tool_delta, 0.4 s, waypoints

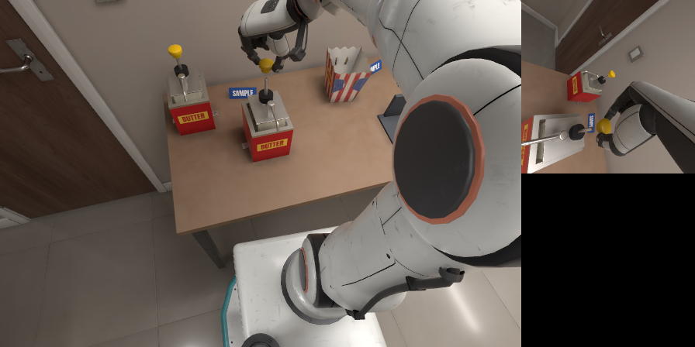R 13 439 593, 8 95 31, -90 -7 44, 19, tips 22 37 177, 22 91 178, 9 64 89, -14 61 79, -31 59 72. Base. Head -10 60. Camera 1548, 0 87 50, 100 0 0

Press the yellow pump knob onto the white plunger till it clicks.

R512494503502497494485t501514497i502487497m500499500r500500500l501500500 B500500500
